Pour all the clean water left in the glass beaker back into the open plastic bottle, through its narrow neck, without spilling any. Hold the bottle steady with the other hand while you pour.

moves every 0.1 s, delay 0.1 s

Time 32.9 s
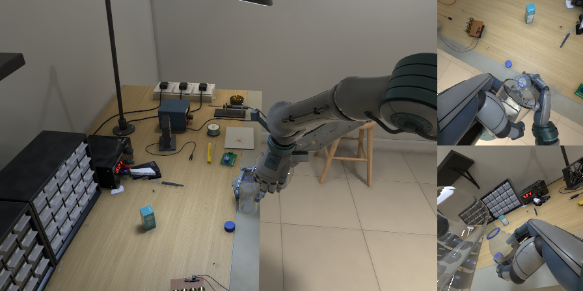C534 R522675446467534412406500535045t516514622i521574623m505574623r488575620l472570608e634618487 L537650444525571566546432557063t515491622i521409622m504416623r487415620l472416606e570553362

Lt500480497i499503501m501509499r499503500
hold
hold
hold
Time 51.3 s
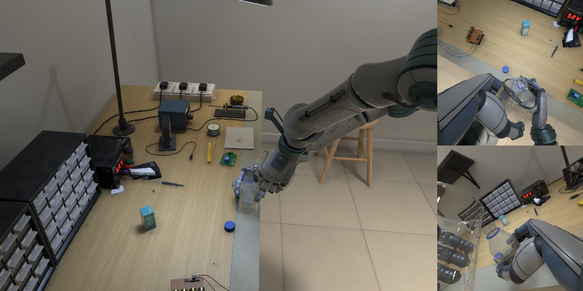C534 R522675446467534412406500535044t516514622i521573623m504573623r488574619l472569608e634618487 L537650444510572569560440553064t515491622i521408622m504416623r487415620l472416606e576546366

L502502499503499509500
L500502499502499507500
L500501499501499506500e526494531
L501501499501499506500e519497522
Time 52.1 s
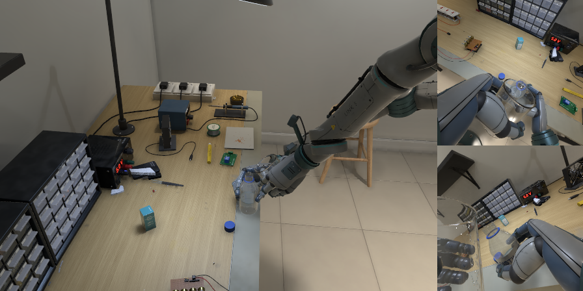C534 R522675446467534412406500535044t516514622i521573623m504573623r488574619l472569608e634618487 L539653444491567574574455550063t515491623i521408622m503416623r487415620l472416606e587540380

L507504499504500515500
L509505499504500517500
L510506499505500518500
L509506496505501517500
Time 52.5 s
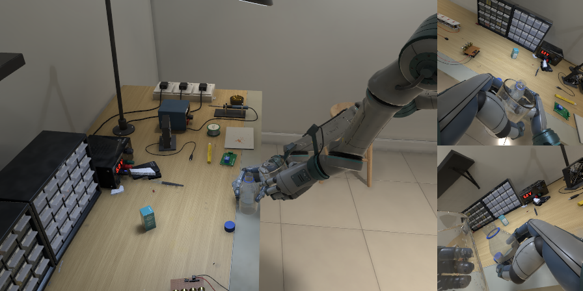C534 R522675446467534412406500535044t516514622i521573623m504573623r488574619l472569608e634618487 L542655443475558578583471548063t515491623i520408622m503416623r487415620l472416606e582546382

L504503491504501514500
L496498485504500511500t499480497m501509498
L487493476503500508500
L479490469502500505500
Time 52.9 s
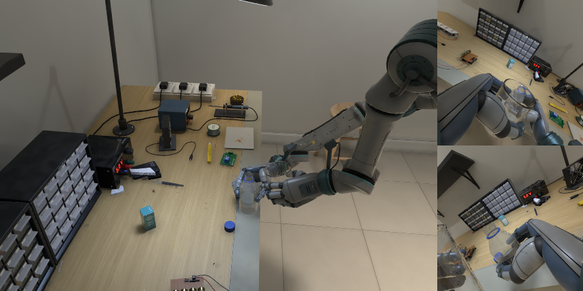C534 R522675446467534412406500535044t516514622i521573623m504573623r488574619l472569608e634618487 L541654438468550581587483546063t515491622i520409622m504416623r487415620l472416606e582549386

L471490471501501503500
L466494477501501503500
L461500488501501504500
L457506497501501504500
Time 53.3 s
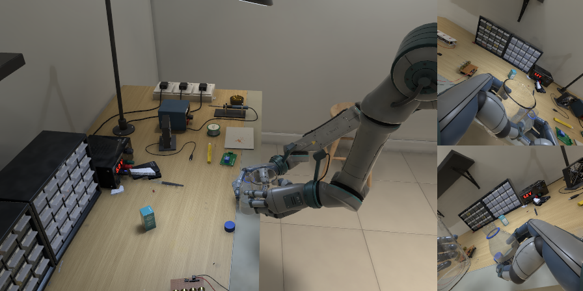C534 R522675446467534412406500535044t516514622i521573623m504573623r488574619l472569608e634618487 L525651427466545582589487544063t514491622i521409622m504416623r487415620l472416606e577549376

L454508501501501504500
L454509502501500504500
L454509503502500504500
L454509503502501504500
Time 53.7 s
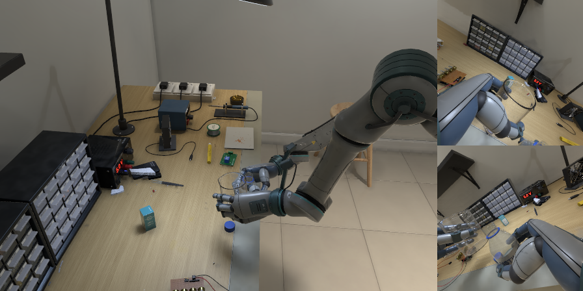C534 R522675446467534412406500535044t516514622i521573623m504573623r488574619l472569608e634618487 L505655428464541584590492542063t514491622i521409622m504416623r487415620l472416606e569559374

L453509504501501504500t501480498r500503500
L455510506501501504500
L461512512501501504500
L466515519501500504500e493537515
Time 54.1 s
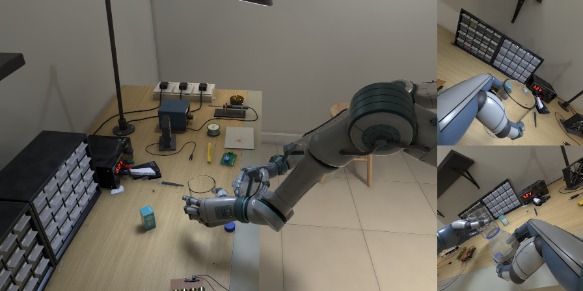C534 R522675446467534412406500535044t516514622i521573623m504573623r488574619l472569608e634618487 L485660431464537585591497540063t515491623i521409622m504416623r487415620l472416606e563572374

L472518529501500503500e498538521
L479521535501500502500
L485522532
L489522525501500501500
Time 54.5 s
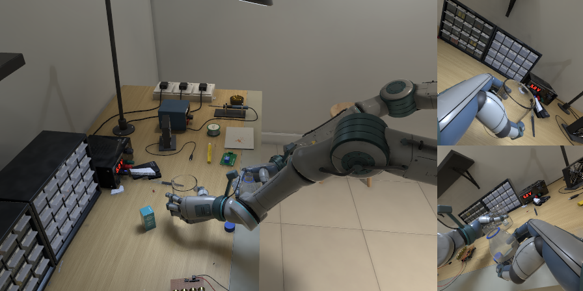C534 R522675446467534412406500535044t516514622i521573623m504573623r488574619l472569608e634618487 L476667442463535586592499539063t515491623i521409622m504416623r487415620l472416606e563586380

L494520516
L498516508
L500509504
L500505501
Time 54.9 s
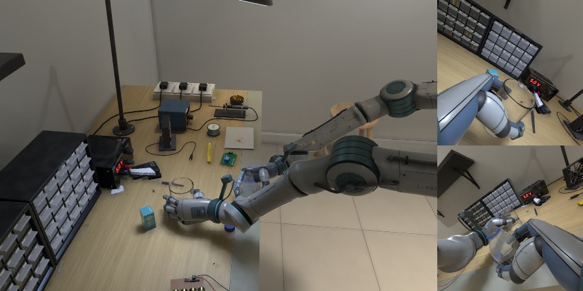C534 R522675446467534412406500535044t516514622i521573623m504573623r488574619l472569608e634618487 L473675447463534586592500539063t515491623i521409622m504416623r487415620l472416606e564600384

hold
hold
hold
hold
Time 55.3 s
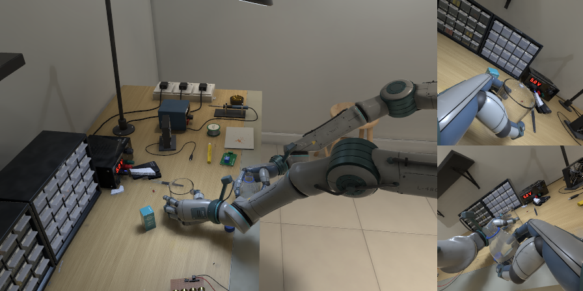C534 R522675446467534412406500535044t516514622i521573623m504573623r488574619l472569608e634618487 L473676447463534586592500540063t515491623i521409622m504416623r487415620l472416606e564602384

Rr500498500l500498500 Lt500483498i500503500m500508499r500502500
Rt500516497i500494499m500498499r500502500l500502500 Lt500493500i500501501m500503500r500501500
Rt499501500i500508500m500510500r500511501l497514499 Lt500501500i500499500m500499500r500499500l500499500
Rt499487500i500517499m500519500r500513501l499521496 Lt500503500i500497499m500497500r500497500l500497499
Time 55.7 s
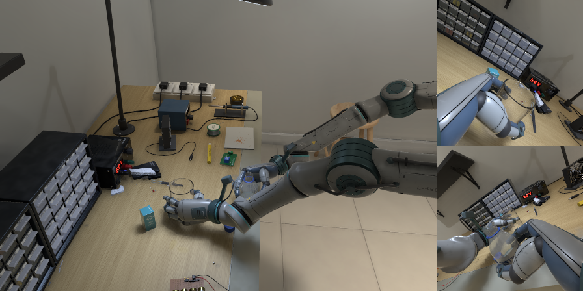C534 R522675446467534412406500535046t516515622i521576623m504576623r488578620l471573608e634618487 L473676447463534586592500540065t516492623i521408622m504415623r487414620l472416606e564602384

Ri500517499m500518500r500518500l501517496 Lt500504500i500495499m500495500r500495500l500495499
Rt500486499i500515498m500513499l502510497 Lt499515499i500488496m500484499r500485500l500488495
Rt500494499i500507499m500505500l501507497 Lm500484500r500488500
Rt500498500 Lt500510499i500495498m500489500
